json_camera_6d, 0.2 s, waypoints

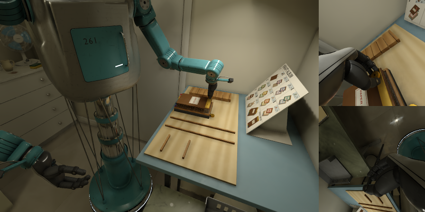R -227 210 472, 100 3 -2, -1 83 56, 24, tips 15 27 124, 21 67 125, 5 66 125. L 305 -63 948, 0 85 53, -24 51 -83, 17, tips 15 -30 124, 24 -61 126, 6 -63 126. Base. Camera 540, -1 -85 -52
{"right": {"position": [-0.227, 0.210, 0.472], "rotation": [-0.037, 0.555, -0.831, -0.013, 0.831, 0.556], "gripper": 0.024, "thumb": [0.015, 0.027, 0.124], "index": [0.021, 0.067, 0.125], "middle": [0.005, 0.066, 0.125]}, "left": {"position": [0.305, -0.063, 0.948], "rotation": [0.971, 0.123, -0.205, -0.239, 0.512, -0.825], "gripper": 0.017, "thumb": [0.015, -0.030, 0.124], "index": [0.024, -0.061, 0.126], "middle": [0.006, -0.063, 0.126]}, "base": [0.000, 0.000, 0.000]}

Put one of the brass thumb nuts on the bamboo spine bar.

{"right": {"position": [-0.227, 0.211, 0.473], "rotation": [-0.037, 0.555, -0.831, -0.013, 0.831, 0.556], "gripper": 0.025, "thumb": [0.015, 0.027, 0.124], "index": [0.021, 0.067, 0.125], "middle": [0.005, 0.066, 0.125]}, "left": {"position": [0.304, -0.058, 0.952], "rotation": [0.971, 0.117, -0.209, -0.240, 0.506, -0.829], "gripper": 0.002, "thumb": [0.016, -0.040, 0.121], "index": [0.023, -0.056, 0.124], "middle": [0.006, -0.057, 0.123]}, "base": [0.000, 0.000, 0.000]}
